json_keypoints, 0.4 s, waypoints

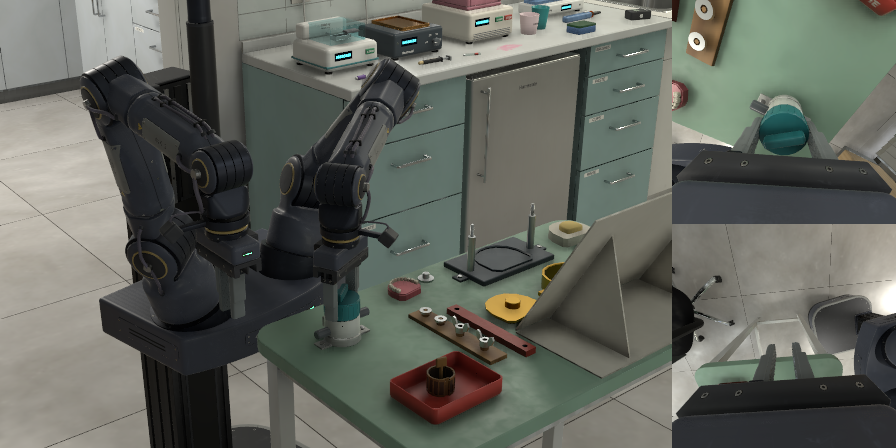R 411 -347 1027, 1 0 -100, -98 20 -1, 23. L 410 -97 925, 0 0 -100, 21 -98 0, 61. Camera 1432 -1236 1742, -62 68 -40, 74 67 -1
{"right": {"points": [409.5, -347.3, 1146.5, 431.5, -351.6, 1026.7, 389.6, -342.8, 1026.4]}, "left": {"points": [409.8, -97.3, 1045.4, 418.0, -136.5, 925.3, 401.1, -57.6, 925.4]}}

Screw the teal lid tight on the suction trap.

{"right": {"points": [409.5, -347.2, 1146.6, 431.5, -351.5, 1026.7, 389.6, -342.8, 1026.4]}, "left": {"points": [409.5, -97.2, 1044.8, 399.9, -129.2, 924.6, 421.0, -64.8, 924.9]}}
